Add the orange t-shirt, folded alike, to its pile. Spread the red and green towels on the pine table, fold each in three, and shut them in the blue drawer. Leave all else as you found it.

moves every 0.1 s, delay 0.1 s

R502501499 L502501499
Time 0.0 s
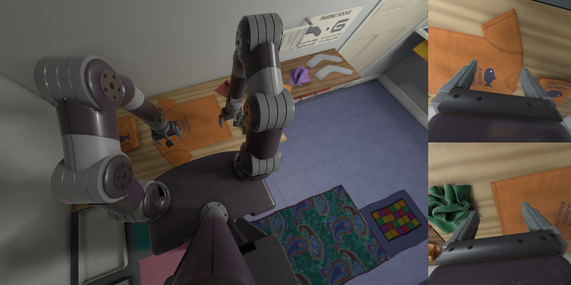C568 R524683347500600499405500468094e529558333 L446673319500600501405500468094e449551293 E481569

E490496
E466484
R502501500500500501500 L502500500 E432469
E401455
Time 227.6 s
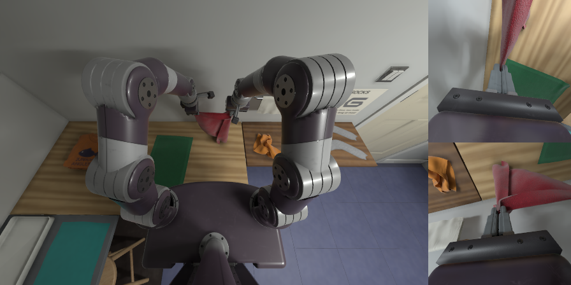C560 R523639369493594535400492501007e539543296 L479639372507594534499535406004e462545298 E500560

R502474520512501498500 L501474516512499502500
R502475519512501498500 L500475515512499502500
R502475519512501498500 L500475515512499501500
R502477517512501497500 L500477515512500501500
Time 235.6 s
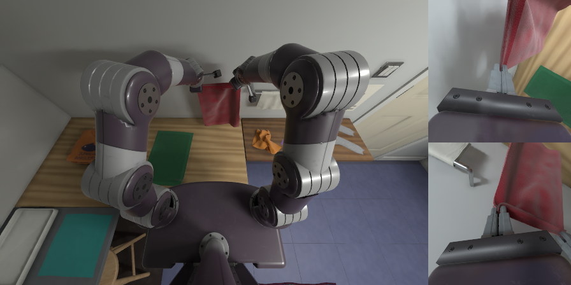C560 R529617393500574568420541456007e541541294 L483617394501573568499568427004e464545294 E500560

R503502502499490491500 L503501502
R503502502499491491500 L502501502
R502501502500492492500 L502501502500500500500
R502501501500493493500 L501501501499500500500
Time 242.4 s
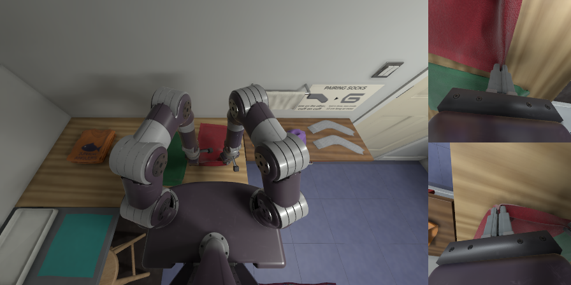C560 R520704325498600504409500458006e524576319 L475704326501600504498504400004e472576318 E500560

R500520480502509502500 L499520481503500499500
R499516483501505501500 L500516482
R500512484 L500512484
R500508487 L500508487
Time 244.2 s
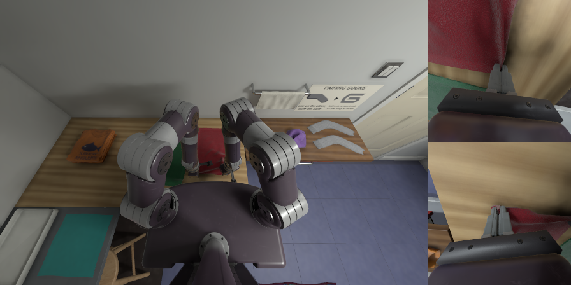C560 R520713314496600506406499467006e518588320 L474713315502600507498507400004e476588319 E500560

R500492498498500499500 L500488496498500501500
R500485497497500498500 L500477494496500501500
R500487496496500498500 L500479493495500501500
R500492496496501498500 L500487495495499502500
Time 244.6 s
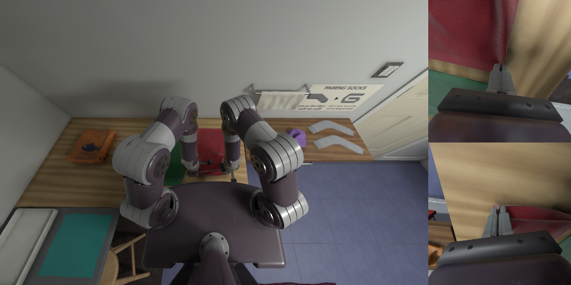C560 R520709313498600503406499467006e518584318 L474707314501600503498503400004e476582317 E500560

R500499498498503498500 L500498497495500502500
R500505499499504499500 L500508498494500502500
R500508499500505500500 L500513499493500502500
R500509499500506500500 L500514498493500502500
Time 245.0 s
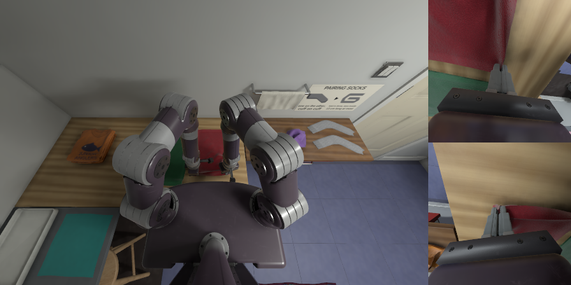C560 R520709313500600500404500471006e517582318 L474707313498600495499495400004e476580317 E500560

R500509500500506500500 L500513501
R500508501500506500500 L500511505
R500507502500506500500 L500509509
R501506503500505500500 L500508511
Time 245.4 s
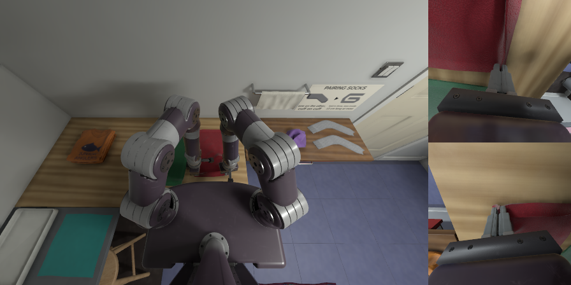C560 R520712313500600500402500480006e517586319 L474712314497599490499490401004e477585321 E500560

R500504502501503500500 L500505507
R500502500 L500502502
R500501499500501500500
hold
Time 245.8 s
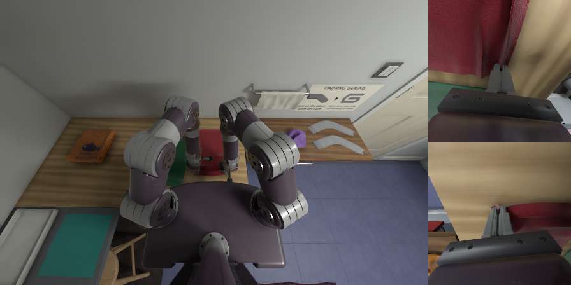C560 R520713314500600500401500484006e517587320 L474713317497599490499490400004e476587323 E500560

hold
R506501499500500500534 L500501494500500500532
R511499499500500500535 L499499490500500500535
R509490499 L500490492502500499500
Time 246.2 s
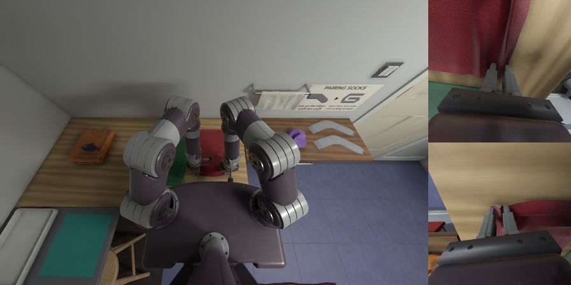C560 R522713314500600500401500484035e518587320 L474713315497599490499490400033e477587322 E500560

R504482499 L500482496505500499500
R501487498 L499487497504500499500
L499496499
L500500500
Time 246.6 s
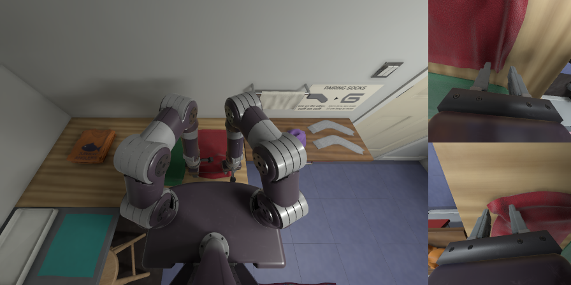C560 R523708314500600500401500484041e521581320 L474708314499600495499495400039e476581319 E500560

R500501501
hold
hold
hold
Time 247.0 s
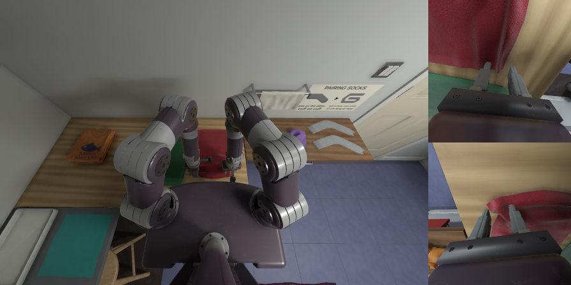C560 R523708314500600500401500484041e521581319 L474707314499600495499495400039e475581318 E500560

hold
hold
hold
Re509498482 Le507499519
hold
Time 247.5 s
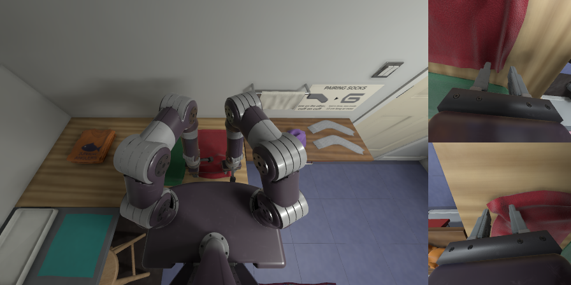C560 R523708314500600500401500484041e521581319 L474707314499600495499495400039e476581318 E500560

R501498499 L500499499501500500503
R501489499 L499490500503500499500
R502481499500499500500 L498482501505501499500
R505479501499497500500 L496479503503505499500
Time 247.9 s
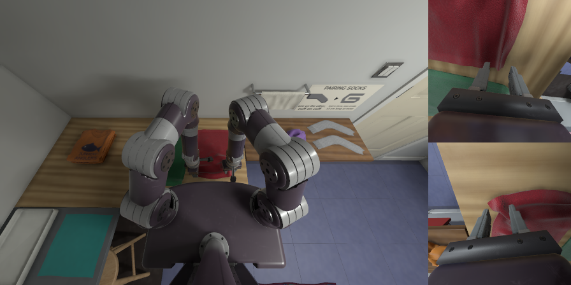C560 R523704314500600500401500484041e524579313 L474704314500600498498498400042e477580322 E500560

R509479504498495500500 L495479507500509499500
R514480509497495499500e526484475 L494480514498511500500e488477507
R516481513497495499500 L493481519498511500500
R513485511497495500500 L494486516498509500500
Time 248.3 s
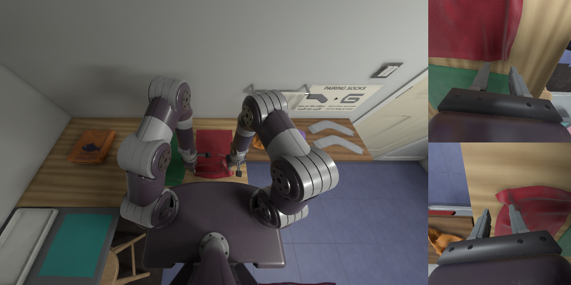C560 R528695318500600497403500477041e531571308 L472695319501600498485498401042e472570321 E500560

R512490509498496499500 L495490514499507500500
R510492509499497500500 L494492514499506501500
R511492510499497500500 L494492516499506501500
R514490514498496499500 L494491520498508500500
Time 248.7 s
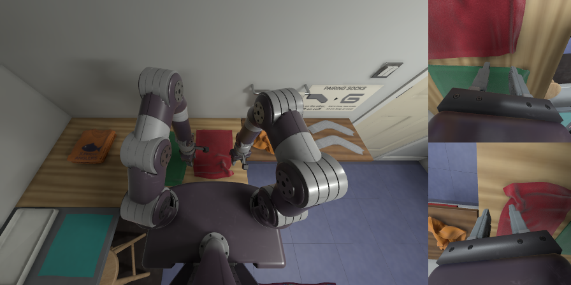C560 R533690322500600494404499472041e537567306 L469690326499600496474496404042e468564322 E500560

R516490517498495499500 L493489525498510499500
R515491519500494500500 L492490527501510499500
R513492520503493500500 L492493527502508499500
R512493521504492500500 L493494528502507499500
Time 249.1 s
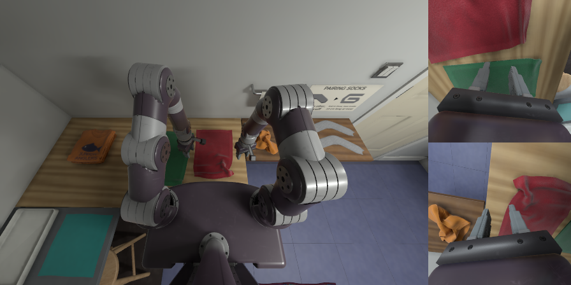C560 R540686330501600493407498464041e542565307 L466685337500600496461496408042e463562322 E500560

R511495522504492500500 L493495530503508500500
R511497524504493501500 L492497532503508500500
R509498521503494501500 L494498528502506500500
R505499512502496500500 L497499515502503500500
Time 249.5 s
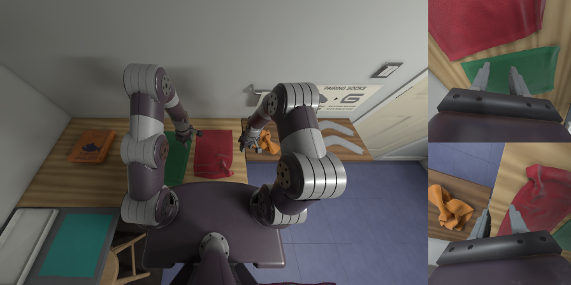C560 R545683340500600499412499453041e546565308 L463683351500600499450499413042e460562323 E500560

L499500503501501500500
hold
hold
hold
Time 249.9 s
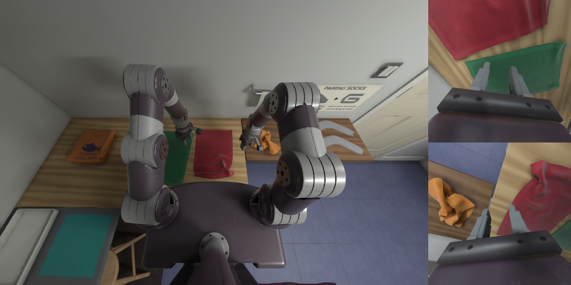C560 R546683342500600500413500451041e547565309 L462683354500600500449500414042e459563324 E500560

R493504490500496500494 L504504483500495500493
R487506480499492500487 L509506467499490501486
R485507476499491500500 L510506463499489501500
R486508476499491500493 L509507464499489501493
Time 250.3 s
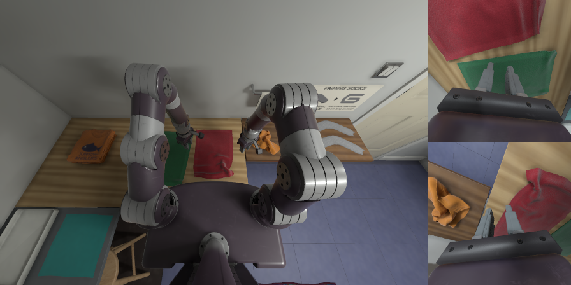C560 R542685337500600499417499444028e545565308 L465684344499600499457499410028e461562322 E500560

R486510479498491500500 L508509466499489501500
R487511481498491500493 L508511469498489501493
R488512482498490500500 L508512471498489500500
R489512482499490500494 L507512472499488500494e510507498
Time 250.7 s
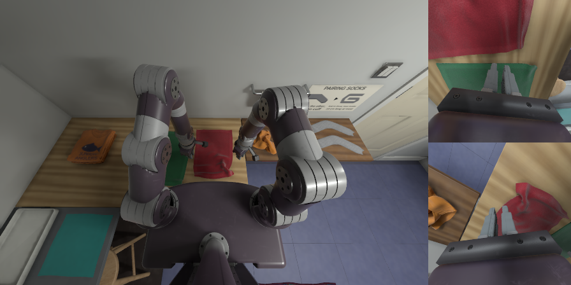C560 R536689328501600496426498433014e540566307 L468688331498600497473496404014e466562322 E500560

R490513482499491500500 L505513473499488501500
R490513484498491500493 L504514474498489501493
R491513486498491500500 L504514478498489501500
R492515488499491501500 L504515482499490501500
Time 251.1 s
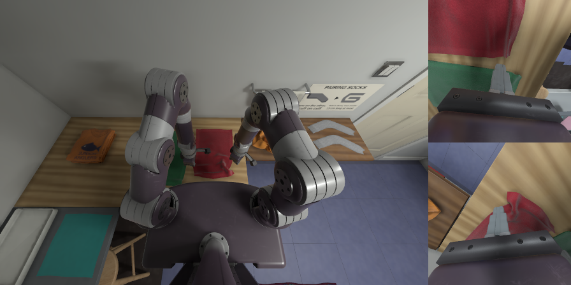C560 R532693321502600494436497423000e536568307 L471693320498600494491494401000e471566323 E500560

R493516489500493501500 L503517484501494500500
R493518489502495501500 L503520484502498499500
R493519490503496501500 L503522485503500499500
R494520491503496501500 L503522487503500499500
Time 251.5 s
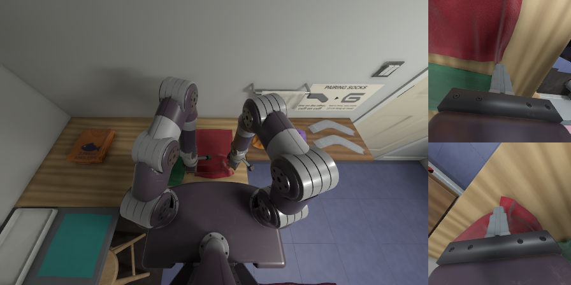C560 R528700317502600495444497417000e532574309 L472701312499600495499495400000e476574325 E500560

R495520494503497501500 L502521490503500499500
R497518495503497501500e493514509 L501519494503500499500
R498515496502498501500e494512509 L500515500
R498513497 L500511506
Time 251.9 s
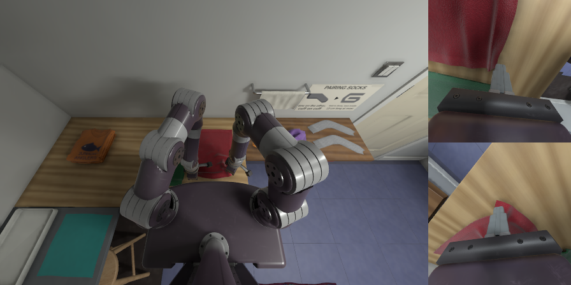C560 R527709314500600499448500414000e528581311 L473709309500600499499499400000e481586329 E500560

R499511498 L500509508
R500510498 L501508509
R500509499 L500507505
R500509500 L500506503
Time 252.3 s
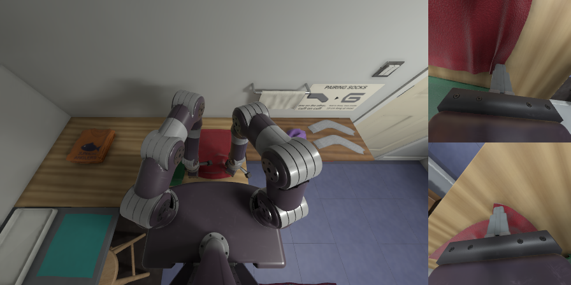C560 R526713314500600500449500414000e527586313 L473713313500600499499499400000e480589330 E500560

R500507499 L500506501
R500505499500499500500 L500505500
R501504496500497500500 L500503497
R501504492500495500500 L499503494
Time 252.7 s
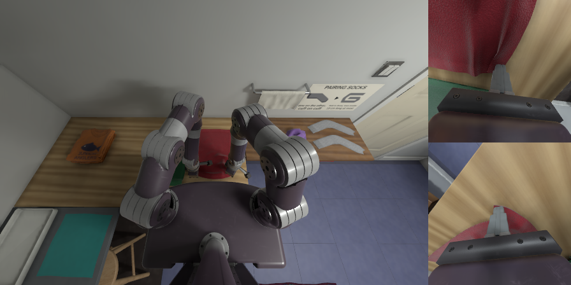C560 R526715314500600500450500414000e526588315 L473714314500600500499500400000e480590331 E500560

R502504488500493500500 L498503491
R503504485500493500500 L498502488
R504504483499492499500 L498502486
R504504483499491499500 L498502486
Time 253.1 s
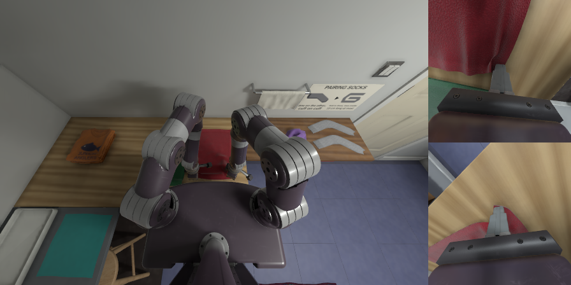C560 R527715309499600501458500409000e526588313 L473714310500600500499500400000e481591330 E500560

R504504485499491500500 L498502488
R504503487499491500500 L498501490
R503499492 L498497493
R502493495 L498492497
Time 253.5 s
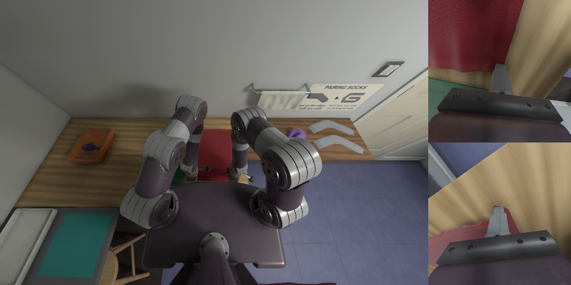C560 R528714305499600500471500404000e526588312 L472714306500600500499500400000e482593330 E500560

R501484498 L498484499
R500478499 L499480500
R499486499 L499487499
R500496499
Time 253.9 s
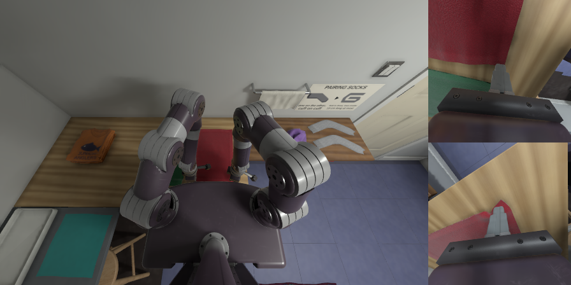C560 R529707304500600500471500404000e527581310 L471707306500600500499500400000e481586328 E500560

L500501500
hold
hold
hold
